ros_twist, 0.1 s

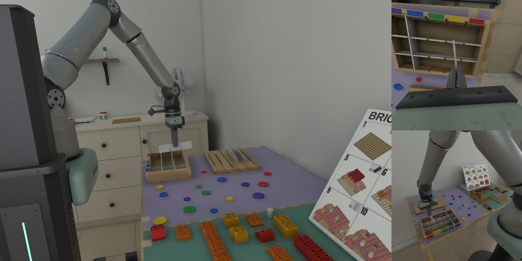R 359 -379 87, 0 0 -100, 99 13 0, 2. Base. Camera -727 -252 369, 96 -19 -21, -21 -98 -6

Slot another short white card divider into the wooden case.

twist: {linear: {x: 0.032, y: 0.086, z: -0.009}, angular: {x: 0.00, y: 0.00, z: -0.52}}
gripper: {position: 0.000}
cmd_vel: {linear: {x: 0.000, y: 0.000}, angular: {z: 0.00}}
